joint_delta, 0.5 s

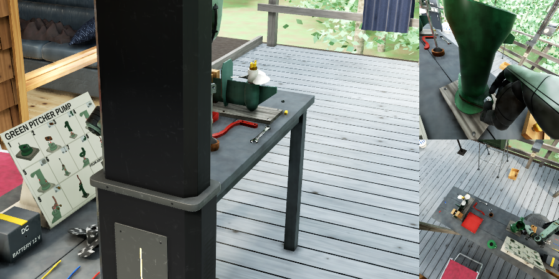R joints -67 10 70 -41 -91 140, 399 346 864, 33 18 -93, 47 -88 -1, 11, tips 22 35 128, 23 78 131, 8 52 89, -13 48 80. Torso joints 843. Base. Camera -1212 -683 1761, 82 42 -38, 46 -89 1

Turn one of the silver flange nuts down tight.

R508552480536419514512t500491502i499508500m500500500r500500500 B500500500
